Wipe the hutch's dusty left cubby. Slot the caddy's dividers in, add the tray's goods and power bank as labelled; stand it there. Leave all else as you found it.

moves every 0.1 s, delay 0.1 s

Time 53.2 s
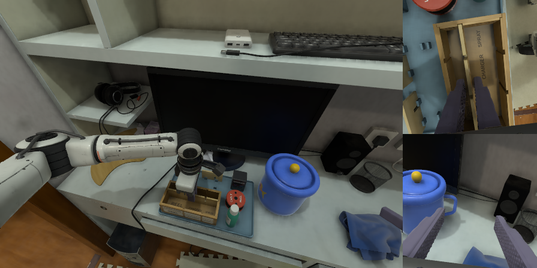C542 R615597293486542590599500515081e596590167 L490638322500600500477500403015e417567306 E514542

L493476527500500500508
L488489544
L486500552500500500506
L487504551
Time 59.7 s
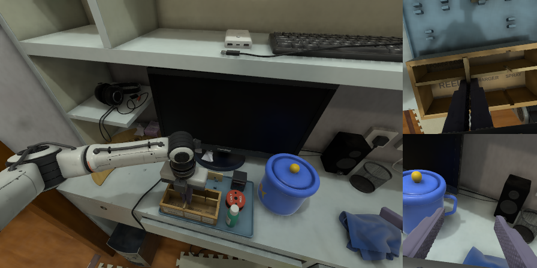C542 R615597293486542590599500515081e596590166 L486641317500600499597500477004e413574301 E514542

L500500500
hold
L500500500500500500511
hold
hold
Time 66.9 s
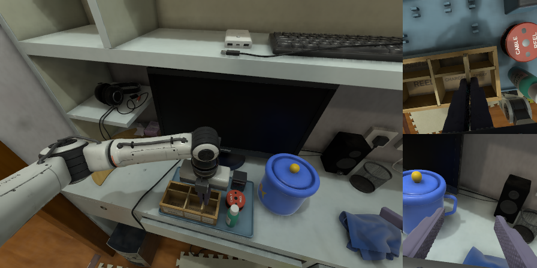C542 R615597293486542590599500515081e596590166 L501636314500600499597500477004e426574305 E514542

L500515500
L500508500
hold
hold
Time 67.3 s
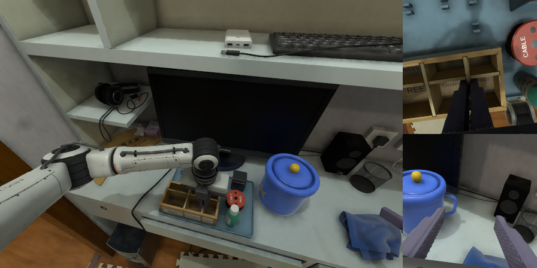C542 R615597293486542590599500515081e596590167 L501642314500600500597500477004e426576304 E514542

L500501500500500500511
hold
hold
L500500500
L500498500
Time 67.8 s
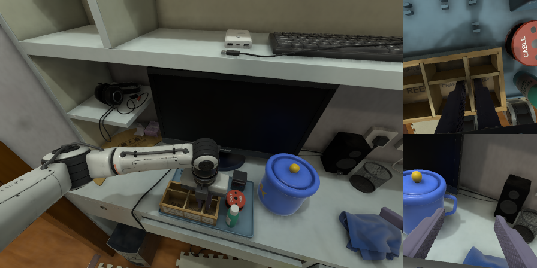C542 R615597293486542590599500515081e596590166 L501642314500600500597500477015e426576304 E514542

L500493500
L501487500500501500505
L503479502500505500500
L507473505500511500518e507483510
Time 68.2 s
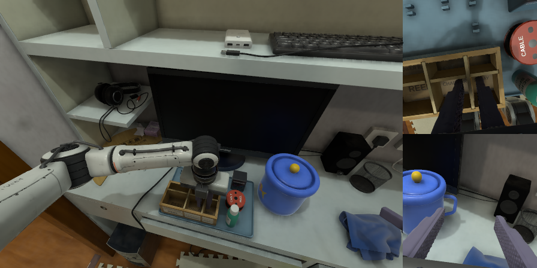C542 R615597293486542590599500515081e596590166 L501638314500600500597500476020e427574305 E514542

L514480510499523500500
L520490514499534500515
L524495517500538500500
L526496519501539500508
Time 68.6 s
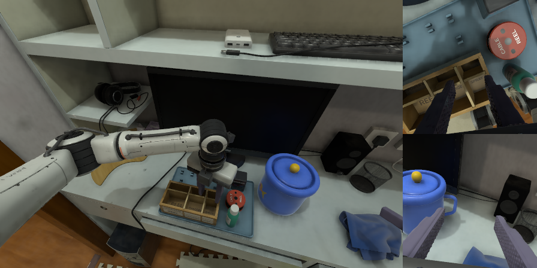C542 R615597293486542590599500515081e596590166 L508630319500600499580499440053e435567310 E514542

L528497520500540500500
L530498521500541500500
L532499523500541499500
L533499524501539499500
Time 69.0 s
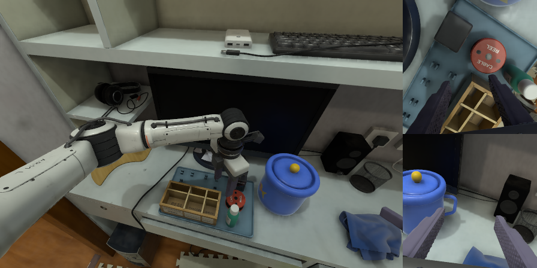C542 R615597293486542590599500515081e596590166 L519629327499600499538499408061e446563311 E514542

L530500521501534499500
L525500517501528499500
L518500513501519499500
L510500508501512500500
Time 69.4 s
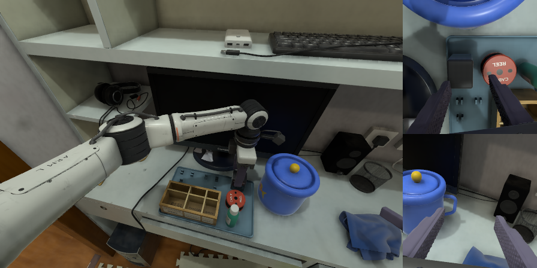C542 R615597293486542590599500515081e596590166 L533629336500600499484499401061e464558308 E514542

L504500504
L501500502501501499500
hold
L500500500
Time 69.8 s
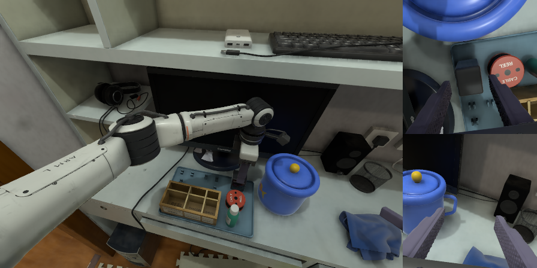C542 R615597293486542590599500515081e596590167 L534629338500600499477499403061e466558308 E514542

L501501500
L500504500
L500508500
L500513500
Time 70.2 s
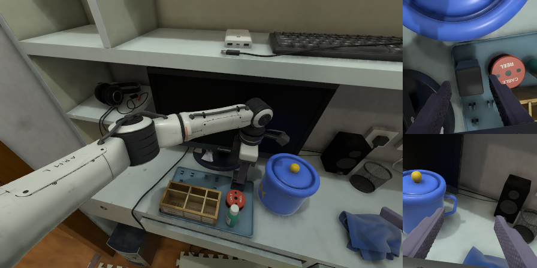C542 R615597293486542590599500515081e596590167 L534630338500600499477499403061e466558308 E514542

L500516500501501500500
L500514500
L501510501500500500460e501501498
L500506500500500500460
